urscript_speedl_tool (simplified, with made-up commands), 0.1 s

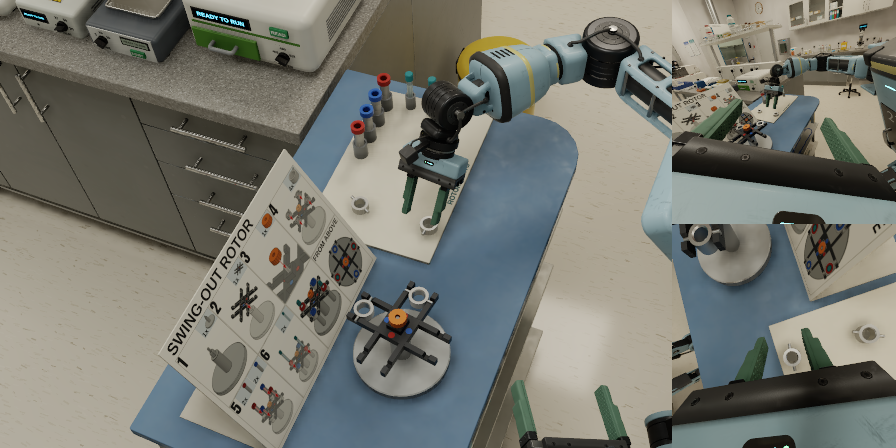R 12 1301 956, -27 86 -44, -86 -1 51, 48. L 172 1070 482, -10 7 99, 92 37 7, 110. Base. Camera 2296, -9 81 58, 99 11 0

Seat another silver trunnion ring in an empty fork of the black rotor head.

right: speedl(in_tool([-0.120, 0.002, 0.029, 0.00, 0.00, 0.00]), a=5)
right: rq_move(144)
left: speedl(in_tool([0.000, 0.000, 0.000, 0.00, 0.00, 0.00]), a=5)
left: rq_move(0)
set_base([0.000, 0.000, 0.00])
